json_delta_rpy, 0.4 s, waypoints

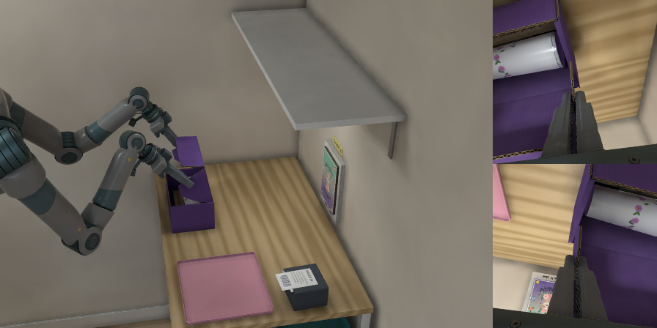R 653 -108 1065, 66 -18 -73, 25 97 -2, 4. L 736 121 1068, 51 -22 -83, 42 91 2, 5. Base. Camera -88 -1737 2200, 44 74 -51, 86 -51 0

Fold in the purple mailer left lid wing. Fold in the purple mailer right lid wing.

{"right": {"position": {"x": 6.8, "y": 16.6, "z": 0.4}, "rotation": {"roll": 2.5, "pitch": 1.7, "yaw": -12.1}, "grip": 0.01}, "left": {"position": {"x": -6.1, "y": -17.3, "z": -1.1}, "rotation": {"roll": -5.0, "pitch": -4.5, "yaw": 12.6}, "grip": 0.02}}
